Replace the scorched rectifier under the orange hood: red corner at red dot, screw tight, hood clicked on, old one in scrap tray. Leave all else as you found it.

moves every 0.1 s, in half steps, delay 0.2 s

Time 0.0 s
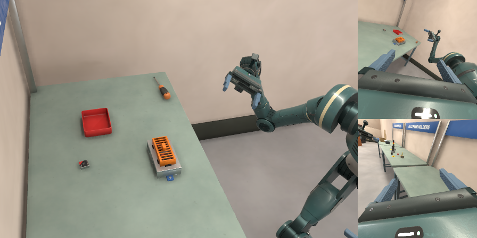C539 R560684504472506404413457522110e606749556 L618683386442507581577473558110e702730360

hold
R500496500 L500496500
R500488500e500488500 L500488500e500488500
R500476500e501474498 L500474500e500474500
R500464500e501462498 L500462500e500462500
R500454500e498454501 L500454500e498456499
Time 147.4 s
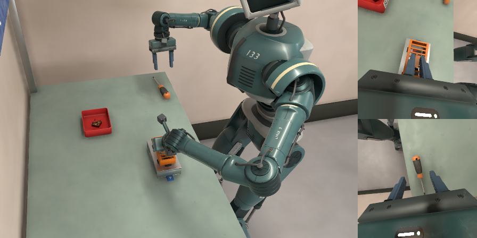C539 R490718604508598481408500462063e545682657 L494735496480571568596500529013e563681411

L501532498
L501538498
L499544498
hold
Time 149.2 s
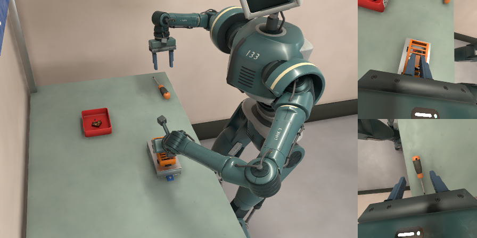C539 R490718604508598481408500462063e545683657 L495735496480570568596500529013e563681411

hold
L498494499500500500527
L498498501
L502504501
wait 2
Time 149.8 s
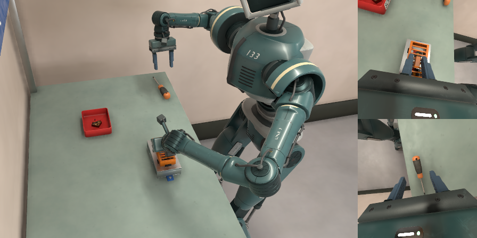C539 R490718604508598481408500462063e545682657 L494735496479570568596500529030e563681412

hold
L501494498
L501484496
L502466492
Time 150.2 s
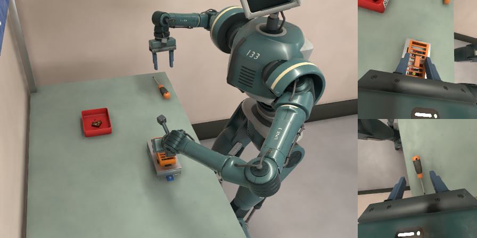C539 R490718604508598481408500462063e545683657 L494735496480570568596500529040e563681411

L504452487e506468487
L508438479e513462483
L510430472
L511424463
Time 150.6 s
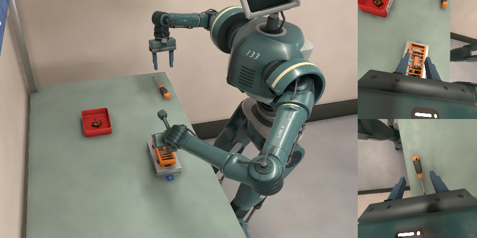C539 R490718604508598481408500462063e545682657 L495725493480570568596500529040e565675409

L512420460
L512422460
L511428463
L508446471498500499500
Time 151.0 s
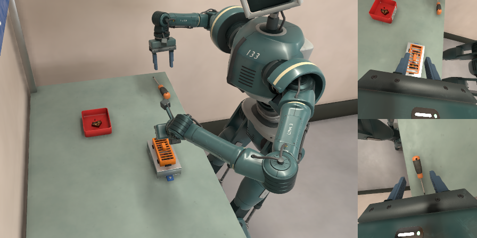C539 R490718604508598481408500462063e545682657 L498706484479570568596500529040e571668405

L505466483
L502484492
hold
hold
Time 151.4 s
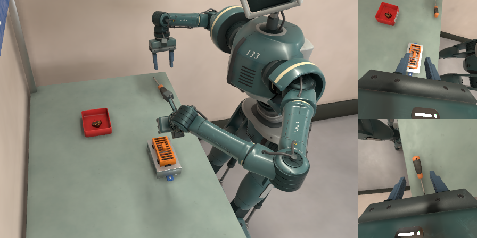C539 R490718604508598481408500462063e545682657 L499699480479571567596500529040e574665403

hold
hold
hold
hold
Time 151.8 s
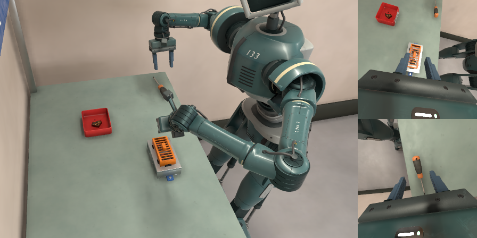C539 R490718604508598481408500462063e545682657 L499699480480571568596500529040e574665403

hold
hold
hold
hold
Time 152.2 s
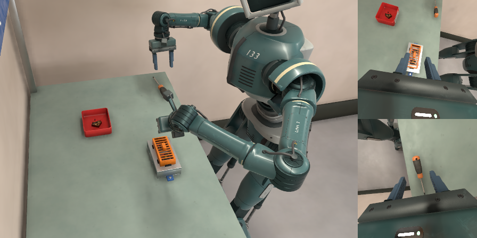C539 R490718604508598481408500462063e545682657 L499699480480571568596500529040e574665403

done
